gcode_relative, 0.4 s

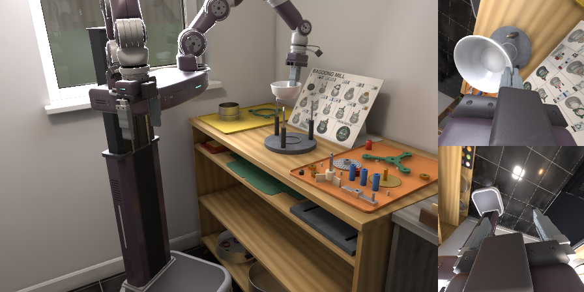R 274 -390 299, 0 0 -100, 0 -100 0, 94. L 400 424 252, -6 -20 -98, 25 95 -21, 6. Base. Camera 863 -1041 572, -46 81 -36, 88 48 -5

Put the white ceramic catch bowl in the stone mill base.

T2 G91 G1 X23.1 Y-8.3 Z-85.1 A-0.1 B-0.2 C0.5 S0.3
